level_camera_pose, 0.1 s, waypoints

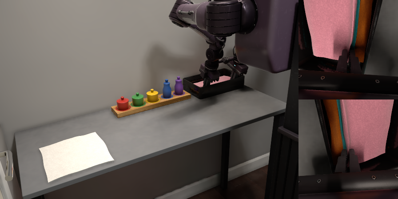R 424 601 1541, -14 94 30, -41 -33 85, 4. L 261 599 1462, -14 95 29, 42 33 -85, 4. Base. Camera 646, -3 41 91, 100 7 0
R606650635486594530459467585004 L565650615486595529542533415004 B500500500

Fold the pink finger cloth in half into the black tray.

R606650635486594530459467585018 L565650615485594529542533415019
